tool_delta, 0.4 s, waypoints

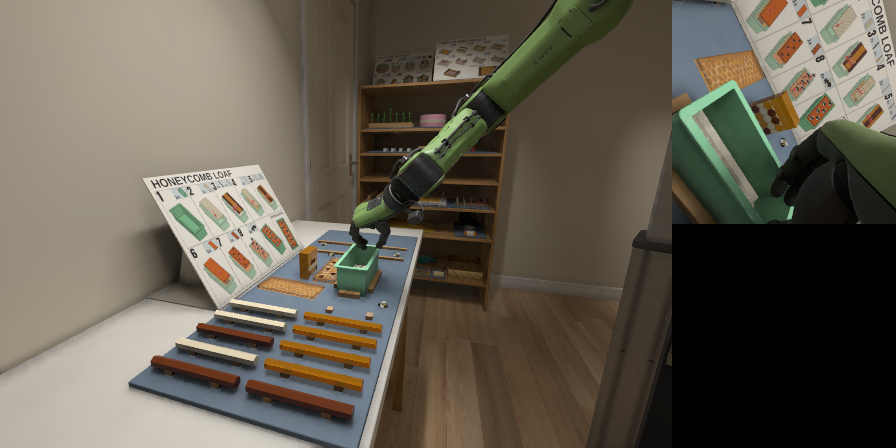R 83 234 726, 13 85 50, -96 -1 27, 20, tips 15 29 124, 24 64 125, 7 65 126, -10 40 66. Base. Camera 330, 0 25 97, 100 1 0

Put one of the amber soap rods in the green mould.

R489491477500506523501t500500500i500500500m500501500r500500500 B500500500
